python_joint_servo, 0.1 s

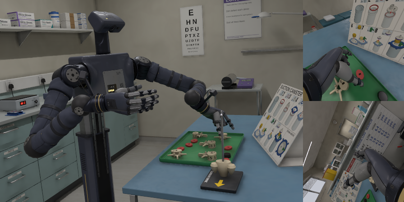R joints 16 40 2 115 -105 33 -101, 578 -237 353, 36 92 17, 93 -35 -9, 96, tips 15 -12 123, 21 106 124, 4 106 125, -13 107 122, -28 104 102. L joints 57 43 -72 109 24 -113 153, 556 279 88, 49 1 -87, 3 -100 0, 70, tips 15 11 123, 16 -104 124, 6 -44 74, -10 -40 66, -21 -39 60. Torso joints 742. Camera 1306 -936 492, -70 69 -17, 71 70 -7
right.servo_j([0.273, 0.706, 0.042, 2.008, -1.832, 0.580, -1.764])
right.gripper.move(0.096)
right.move_thumb(0.015, -0.012, 0.123)
right.move_index(0.021, 0.106, 0.124)
right.move_middle(0.004, 0.106, 0.125)
right.move_ring(-0.013, 0.107, 0.122)
right.move_little(-0.028, 0.104, 0.102)
left.servo_j([0.988, 0.746, -1.252, 1.895, 0.411, -1.969, 2.676])
left.gripper.move(0.070)
left.move_thumb(0.015, 0.011, 0.123)
left.move_index(0.016, -0.104, 0.124)
left.move_middle(0.006, -0.044, 0.074)
left.move_ring(-0.010, -0.040, 0.066)
left.move_little(-0.021, -0.039, 0.060)
torso.move(0.742)

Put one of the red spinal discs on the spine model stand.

left.servo_j([0.971, 0.743, -1.259, 1.883, 0.396, -1.952, 2.684])
left.gripper.move(0.051)
left.move_thumb(0.015, -0.003, 0.123)
left.move_index(0.016, -0.090, 0.123)
